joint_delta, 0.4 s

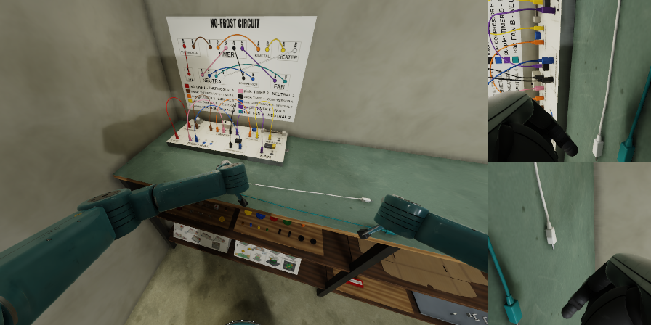R joints 50 65 -65 123 12 -102 46, 433 -437 71, -14 -69 -71, 98 -19 0, 13, tips 15 27 124, 15 67 126, 6 43 74. L joints 63 19 -74 96 3 -103 33, 555 163 71, 14 69 -71, -98 20 0, 14, tips 15 -27 125, 15 -67 125, 6 -43 74. Torso joints 321. Base. Camera 147 8 524, 74 7 -66, 10 -100 0

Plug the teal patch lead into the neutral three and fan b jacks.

R469472480455460530524494t500501500i500497500m500501500 L471488488452474534527494t500498500i500501500m500499500 B500500500
